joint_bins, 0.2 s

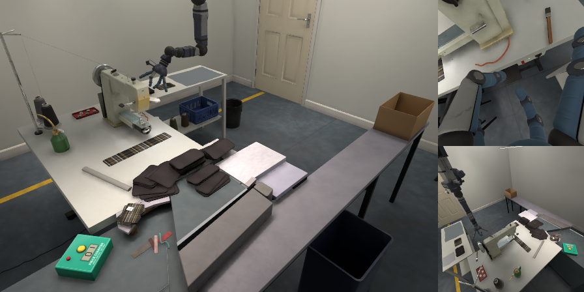R joints 26 -7 112 -1 -65 161, 380 -179 901, 58 -27 -77, -80 0 -61, 30, tips 0 -23 147, 114 0 129, 0 23 147, -112 0 132. Torso joints 472. Base. Camera 1943 937 1621, -78 -32 -54, -38 93 -1

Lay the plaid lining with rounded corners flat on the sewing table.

137 129 126 130 126 108 51 128 128 128 128 128 128 128 128 128 128 128 128 128 128 128 128
